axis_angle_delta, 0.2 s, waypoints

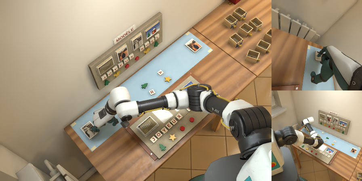R 476 -446 58, -2 0 -100, 99 14 -3, 40, tips 15 9 116, 15 85 117, 6 43 74, -10 41 66, -22 39 60. Base. Camera 342 76 1298, -2 -48 -88, -98 20 -8

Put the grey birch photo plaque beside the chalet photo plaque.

position: 4.3 -1.5 -1.0; rotation: 0.01 -0.07 1.00 11.9; gripper: 4.0; thumb: -0.1 0.1 0.0; index: 0.0 0.0 0.0; middle: 0.0 0.0 -0.1; ring: 0.0 0.0 0.0; little: 0.0 0.0 0.0
base: 0.0 0.0 0.0
